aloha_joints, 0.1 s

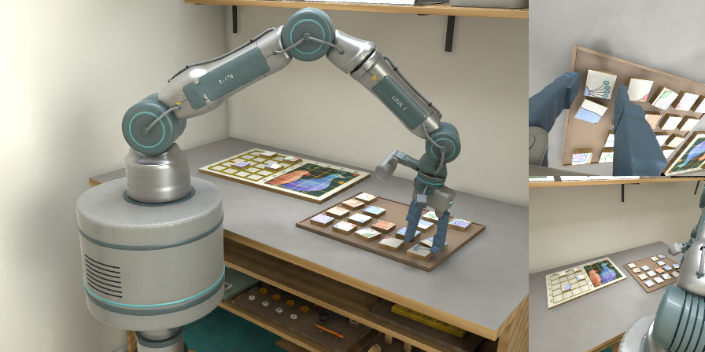R joints 63 54 80 8 57 -61, 330 -532 50, 2 21 -98, 12 97 21, 56. Torso joints 211. Base. Camera -933 -969 652, 78 53 -33, 56 -83 0
[1.104, 0.939, 1.393, 0.139, 0.987, -1.069, 0.63, 0.211, 0.000, 0.000, 0.000]

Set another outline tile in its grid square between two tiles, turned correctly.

[1.102, 0.945, 1.391, 0.139, 0.981, -1.067, 0.63, 0.211, 0.000, 0.000, 0.000]
